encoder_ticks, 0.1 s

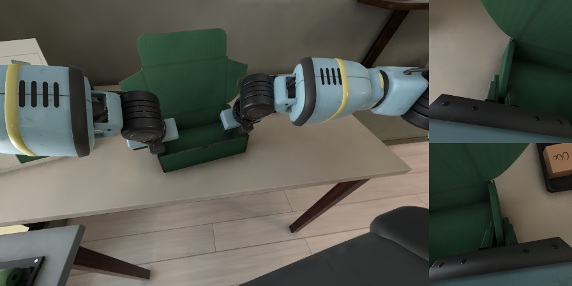R joints 130 44 -101 111 61 -72 70, 601 -199 21, 50 -1 -87, 4 -100 4, 15. L joints 144 14 -116 100 72 -65 93, 595 35 28, 50 1 -87, 2 -100 0, 9. Torso joints 257. Base. Head -17 48. Camera 232 -22 395, 64 -20 -74, -29 -96 0
3528,2551,902,3305,2742,1233,2843,15,3687,2207,727,3181,2867,1313,3111,9,257,0,0,2048,1854,2595

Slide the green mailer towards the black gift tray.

3519,2556,898,3307,2725,1246,2848,15,3683,2200,725,3171,2867,1308,3122,0,256,5,-29,2072,1853,2593
